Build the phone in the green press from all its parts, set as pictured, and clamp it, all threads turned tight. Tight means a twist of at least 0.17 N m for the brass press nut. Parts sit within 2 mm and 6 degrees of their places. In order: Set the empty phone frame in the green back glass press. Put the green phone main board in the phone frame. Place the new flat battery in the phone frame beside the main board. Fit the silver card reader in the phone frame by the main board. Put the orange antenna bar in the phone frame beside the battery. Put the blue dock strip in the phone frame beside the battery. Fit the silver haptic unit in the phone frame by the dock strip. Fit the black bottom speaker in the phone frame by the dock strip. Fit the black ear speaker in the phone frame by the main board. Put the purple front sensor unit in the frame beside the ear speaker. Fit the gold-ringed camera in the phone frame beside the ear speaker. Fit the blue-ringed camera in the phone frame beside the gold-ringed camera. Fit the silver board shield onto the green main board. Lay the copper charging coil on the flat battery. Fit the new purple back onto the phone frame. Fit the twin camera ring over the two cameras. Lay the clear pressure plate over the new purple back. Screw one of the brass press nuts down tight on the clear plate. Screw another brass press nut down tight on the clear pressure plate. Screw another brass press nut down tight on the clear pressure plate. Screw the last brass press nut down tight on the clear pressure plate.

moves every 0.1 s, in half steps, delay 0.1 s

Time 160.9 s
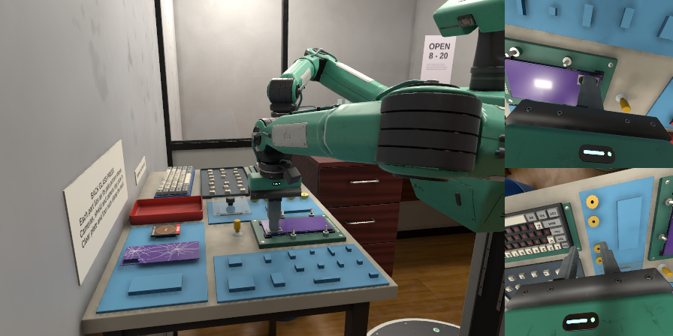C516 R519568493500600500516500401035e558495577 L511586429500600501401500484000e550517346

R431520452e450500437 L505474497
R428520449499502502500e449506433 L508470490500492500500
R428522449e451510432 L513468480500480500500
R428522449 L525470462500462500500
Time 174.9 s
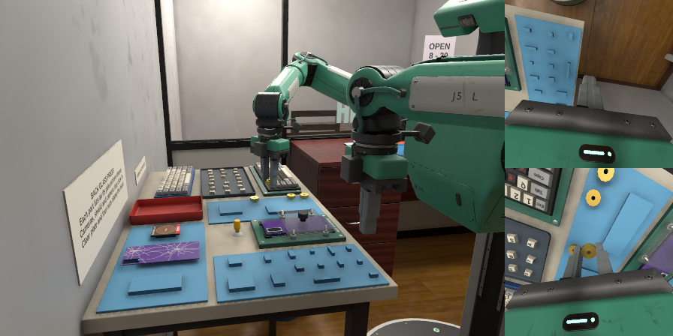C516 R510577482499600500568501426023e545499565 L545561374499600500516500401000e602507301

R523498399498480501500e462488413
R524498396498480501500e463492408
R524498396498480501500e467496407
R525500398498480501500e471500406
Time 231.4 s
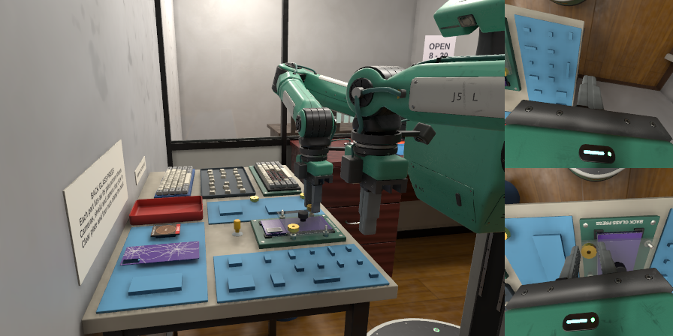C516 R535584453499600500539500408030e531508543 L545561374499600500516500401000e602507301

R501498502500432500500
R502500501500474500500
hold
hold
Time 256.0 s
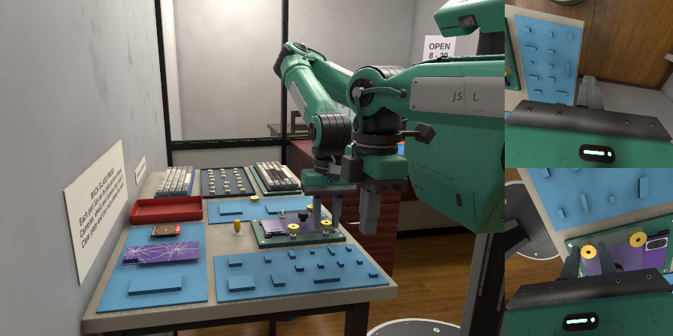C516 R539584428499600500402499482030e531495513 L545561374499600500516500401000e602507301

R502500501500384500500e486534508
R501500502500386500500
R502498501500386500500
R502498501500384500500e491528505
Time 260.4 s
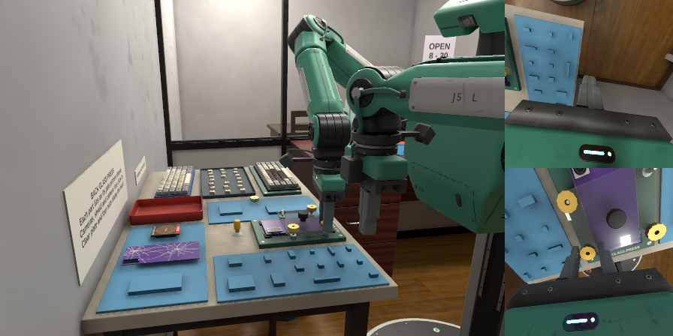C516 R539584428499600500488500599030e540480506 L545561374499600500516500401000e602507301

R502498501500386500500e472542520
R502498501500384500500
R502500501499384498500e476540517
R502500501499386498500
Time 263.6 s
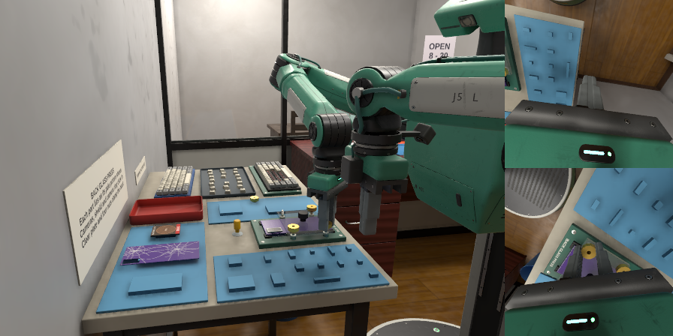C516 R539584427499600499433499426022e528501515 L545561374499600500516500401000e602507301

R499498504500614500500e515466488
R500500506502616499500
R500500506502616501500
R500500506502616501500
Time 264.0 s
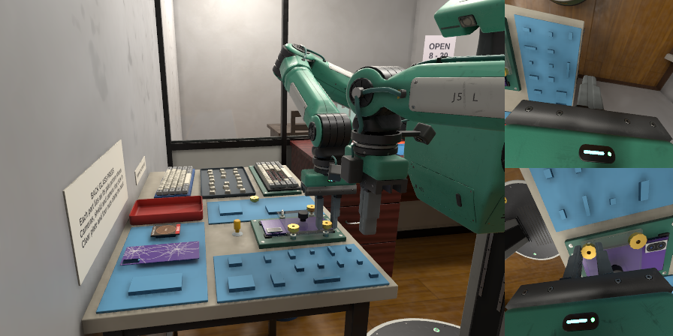C516 R539584427499600499400499501022e531495513 L545561374499600500516500401000e602507301

R500500506502616499500e520460482
R500500506502616499500
R500500506502616501500
R500500506502616501500
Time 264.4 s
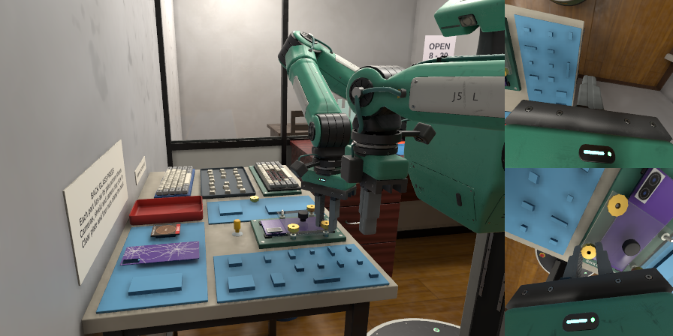C516 R539584427499600499434500575022e535487510 L545561374499600500516500401000e601507301

R500500506502616501500
R500500506502616499500
R500500506502616499500e539454467
R500500506502616501500
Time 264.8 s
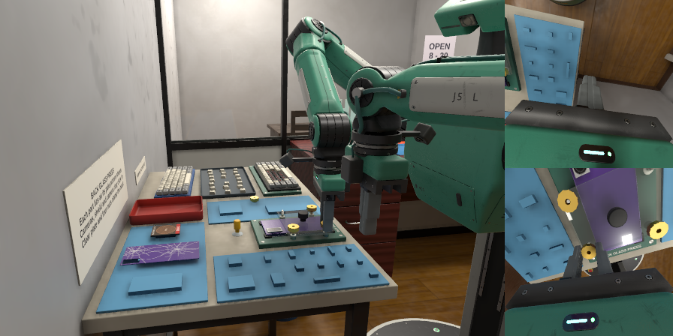C516 R539584427499600499511501599022e541479505 L545561374499600500516500401000e601507301

R500500506502616501500
R500500506502610501500
R500500506501578502500
R498500507501534502510
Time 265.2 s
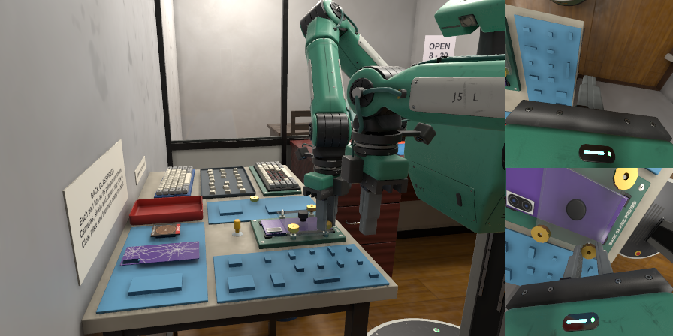C516 R539584427499600499580501560022e550469498 L545561374499600500516500401000e601507301

R500498506502468501508
R501498504500414500500
R502498499500390500500
R502498499500384500500
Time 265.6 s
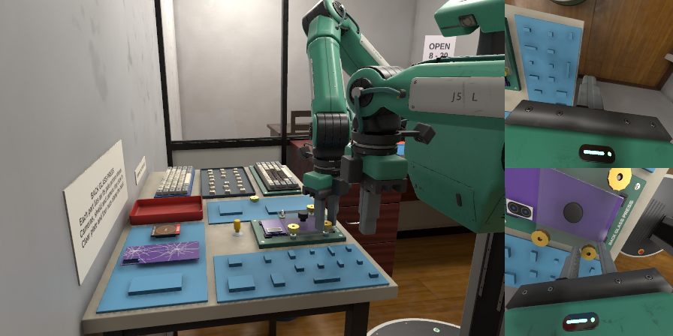C516 R539584428499600500571501570030e548470499 L545561374499600500516500401000e601507301

R502498499500386500500
R502498501500386500500
R503500503500386500500
R502498501500386500500
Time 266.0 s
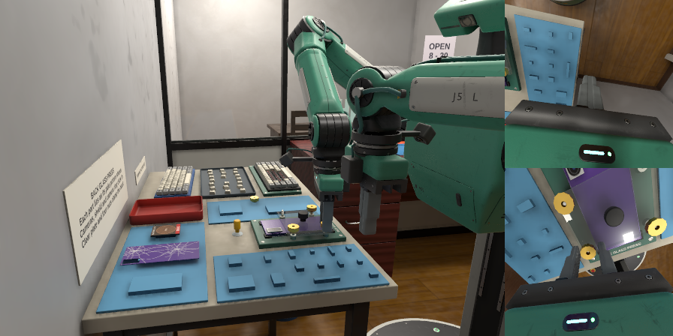C516 R539584427499600500496500600030e540480506 L545561374499600500516500401000e602507301

R502498501500384500500e474542517
R501498502498384501500
R502500501500384500500
R502500501500386500500e479538514
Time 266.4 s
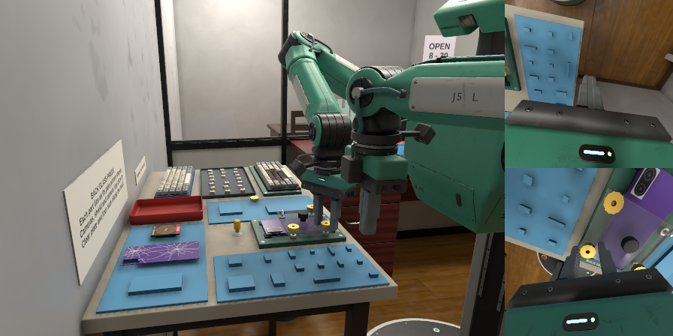C516 R539584428499600500423499564030e534489511 L545561374499600500516500401000e602507301

R502498501500386500500
R502498501500386500500
R502498501500384500500e484536510
R501498502500384500500
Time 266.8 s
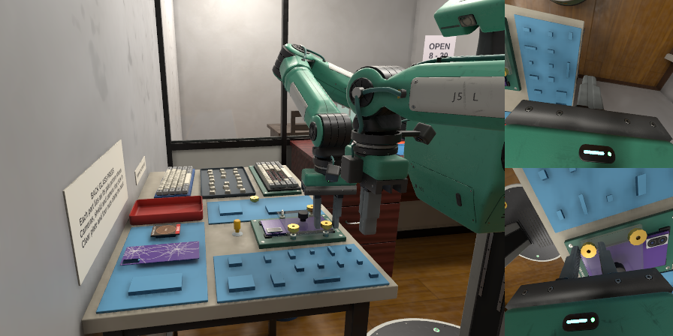C516 R539584428499600500401499486030e530497514 L545561374499600500516500401000e602507301

R502498501500384500500e488530507
R502500501500384500500
R501498502500386500500e489530507
R501500502500386500500
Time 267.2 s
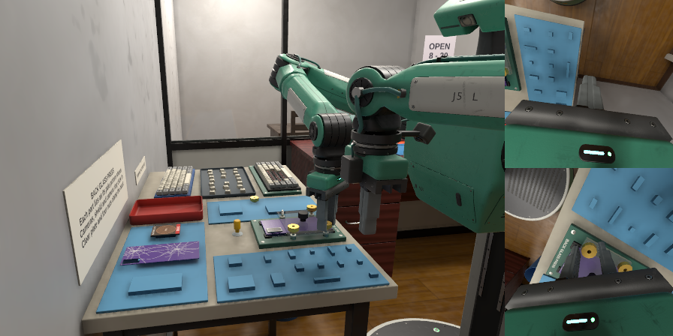C516 R539584427499600500445499417030e528503516 L545561374499600500516500401000e602507301

R502498501500386500500e492526502
R502498501500384500500
R501498502500384500500
R501500502500392500500e494522502
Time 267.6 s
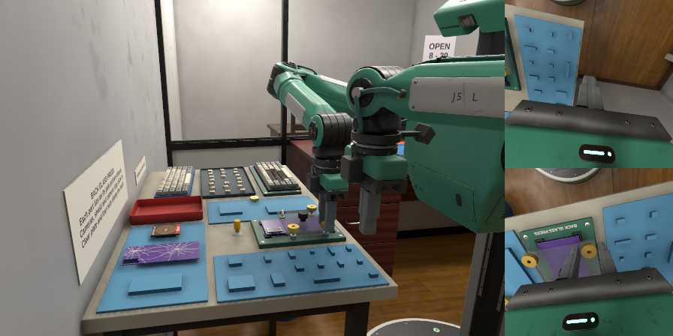C516 R539584427499600499524500403030e526508517 L545561374499600500516500401000e602507301

R502498501500432500500
R502498501501474502500
hold
R501498502500500500500
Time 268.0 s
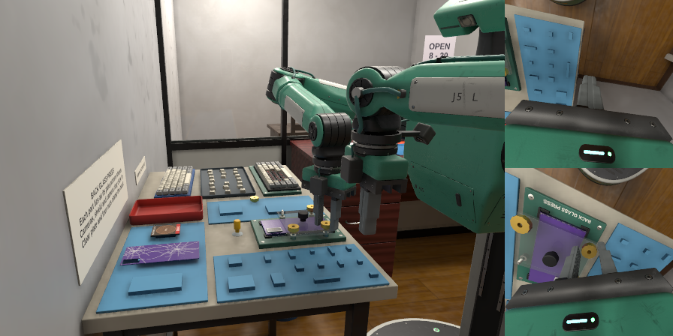C516 R539584427499600500569500428030e525511517 L545561374499600500516500401000e602507301

hold
hold
R502500501500454500500
R502500501500414500500
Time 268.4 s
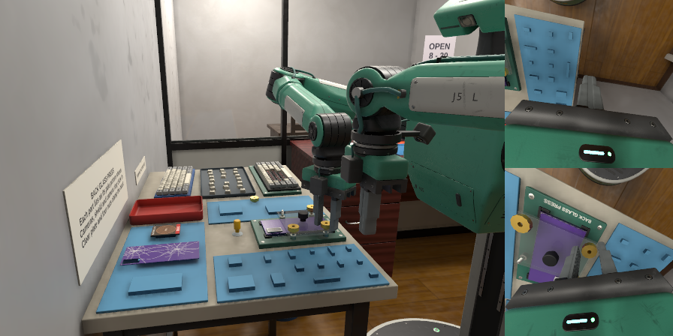C516 R539584428499600500569501428030e525511517 L545561374499600500516500401000e602507301

R501498502500434500500
R501498504500476500500
hold
hold
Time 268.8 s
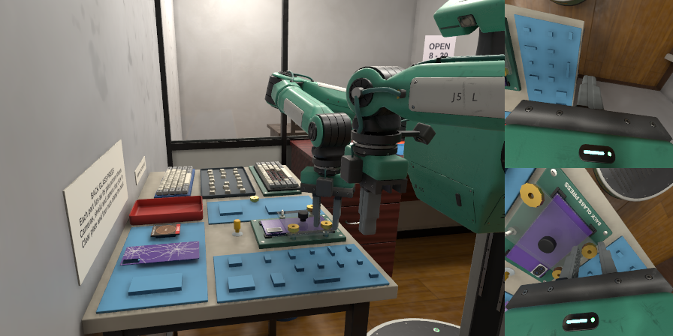C516 R539584428499600500592501461030e524514518 L545561374499600500516500401000e602507301

R502498501500546500488e503486497
R501498502500592500500
R501498502501614502500
R501498502501616502500
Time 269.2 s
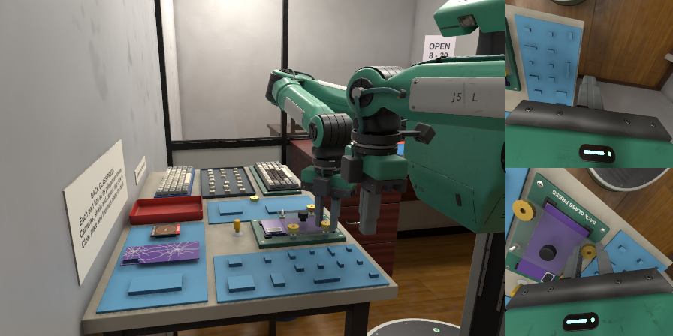C516 R539585428499600500576500435023e525512517 L545561374499600500516500401000e602507301

R501498502500616500493e507476494
R501498504500616500500
R501498504498616501500
R501498504500616500500e509476494
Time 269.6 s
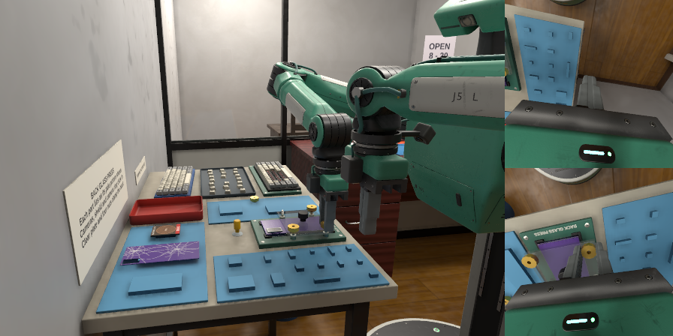C516 R539585427499600500502500400022e526507516 L545561374499600500516500401000e602507301

R501498504500616500500
R501498504500614500500
R501498504500614500500e511470493
R501498504500616500500
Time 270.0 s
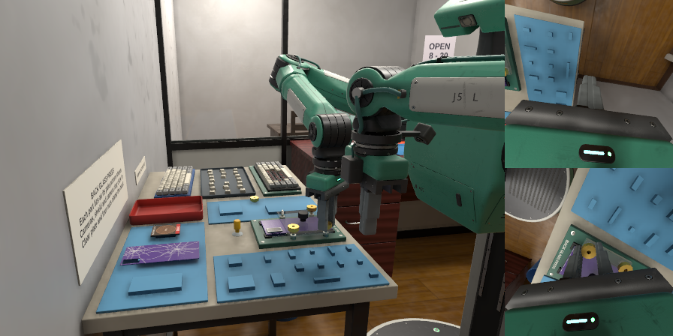C516 R539585427499600500427499431022e528502515 L545561374499600500516500401000e602507301

R501498504501616502500
R501498504500616500500
R501498504500614500500e517466487
R500498506502614499500
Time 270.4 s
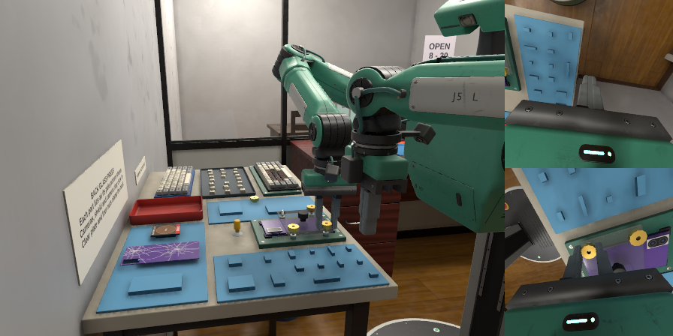C516 R539585427499600499400499508022e531495513 L545561374499600500516500401000e602507301

R500498506502616499500
R500498506502616499500
R500498506502616501500e526458474
R500498506502616501500
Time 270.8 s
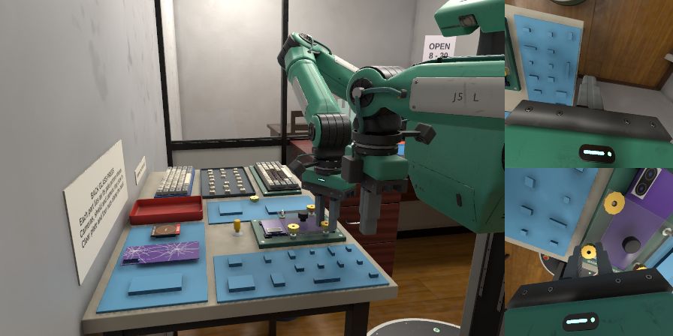C516 R539584427499600499439500579022e535488511 L545561374499600500516500401000e602507301

R500498506502616501500
R500498506501614502500
R500498506502616501500
R500498506502612499500e538456465
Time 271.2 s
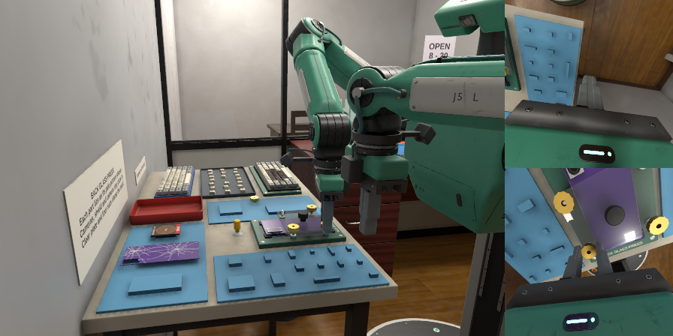C516 R539584427499600499517501598022e541479506 L545561374499600500516500401000e602507301

R500498506500590500500
R500498506501564502500
R500498506502534501500
R500498506502504501510
